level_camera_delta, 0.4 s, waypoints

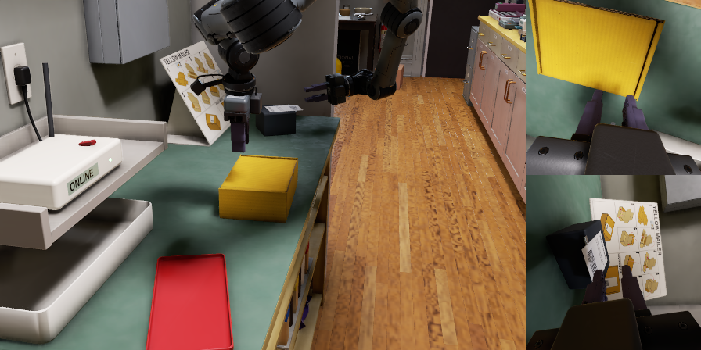R 155 432 1883, -96 14 -24, -14 -99 -3, 24. L -49 381 1193, 0 98 19, -16 19 -97, 30. Base. Camera 1350, 0 36 93, 100 0 0

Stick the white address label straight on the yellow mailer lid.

R497541500500500500500 L500541500 B500500500
